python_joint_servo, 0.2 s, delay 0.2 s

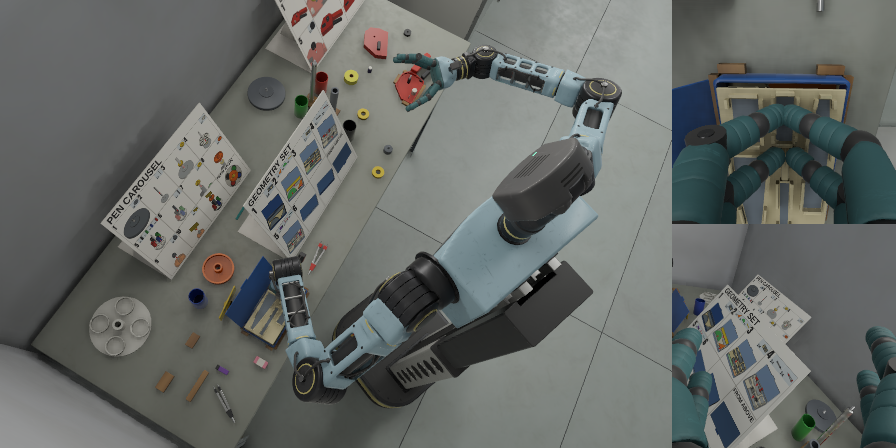R joints 48 71 -66 94 -6 48 139, 521 -198 393, 35 93 -8, 87 -29 41, 112, tips 19 -66 131, 19 66 131, -19 66 131, -19 -66 131. L joints -12 51 -23 104 41 -72 49, 322 336 47, 0 1 -100, -92 -38 0, 0, tips 18 5 129, 19 -5 130, -19 -6 130, -19 9 130. Torso joints 938. Base. Camera 50 549 1560, 22 -28 -93, -62 -78 9
right.servo_j([0.829, 1.244, -1.148, 1.644, -0.111, 0.835, 2.427])
right.gripper.move(0.112)
right.move_thumb(0.019, -0.066, 0.131)
right.move_index(0.019, 0.066, 0.131)
right.move_middle(-0.019, 0.066, 0.131)
right.move_ring(-0.019, -0.066, 0.131)
left.servo_j([-0.202, 0.896, -0.393, 1.813, 0.722, -1.250, 0.855])
left.gripper.move(0.000)
left.move_thumb(0.018, 0.005, 0.129)
left.move_index(0.019, -0.005, 0.130)
left.move_middle(-0.019, -0.006, 0.130)
left.move_ring(-0.019, 0.009, 0.130)
torso.move(0.938)
base.move(0.000, 0.000, 0.000)

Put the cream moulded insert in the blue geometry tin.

left.servo_j([-0.189, 0.870, -0.412, 1.766, 0.704, -1.225, 0.838])
left.move_thumb(0.018, -0.015, 0.117)
left.move_index(0.019, 0.026, 0.107)
left.move_middle(-0.019, 0.025, 0.107)
left.move_ring(-0.019, -0.024, 0.108)
